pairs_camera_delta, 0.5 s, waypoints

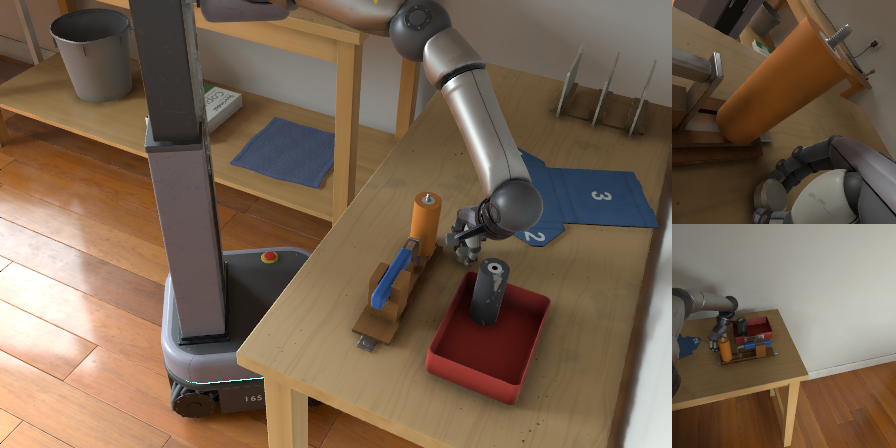R 211 46 1107, -3 75 66, -17 -65 74, 22, tips 13 21 104, 20 55 105, 5 55 105, -8 34 52. Base. Camera 773, 3 -75 -66

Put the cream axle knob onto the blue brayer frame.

position x=+2 y=-44 z=-39 rotation rx=+0.3 ry=-6.9 rz=-6.2 grip=-15 thumb thumb_x=+2 thumb_y=+14 thumb_z=-3 index index_x=-1 index_y=-8 index_z=-2 middle middle_x=+0 middle_y=-7 middle_z=-2 ring ring_x=+0 ring_y=+0 ring_z=-3 | base forward=+0 left=+0 turn_left=+0.0
